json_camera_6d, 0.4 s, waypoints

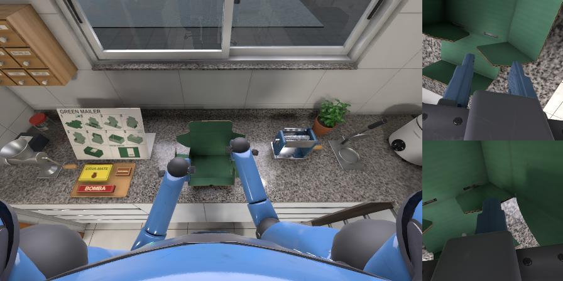R 117 64 882, 0 18 98, -1 -98 18, 0. L -115 151 791, 0 25 97, 1 97 -25, 46. Base. Head -1 56. Camera 850, 0 -57 -82
{"right": {"position": [0.117, 0.064, 0.882], "rotation": [-1.000, 0.007, -0.002, -0.007, -0.984, 0.179], "gripper": 0.000}, "left": {"position": [-0.115, 0.151, 0.791], "rotation": [1.000, -0.009, 0.006, 0.010, 0.968, -0.250], "gripper": 0.046}, "base": [0.000, 0.000, 0.000], "head": [-0.014, 0.969]}

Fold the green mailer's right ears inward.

{"right": {"position": [0.117, 0.068, 0.893], "rotation": [-1.000, 0.008, -0.002, -0.008, -0.982, 0.186], "gripper": 0.001}, "left": {"position": [-0.115, 0.149, 0.795], "rotation": [1.000, -0.024, 0.012, 0.026, 0.967, -0.253], "gripper": 0.046}, "base": [0.000, 0.000, 0.000], "head": [-0.014, 0.969]}
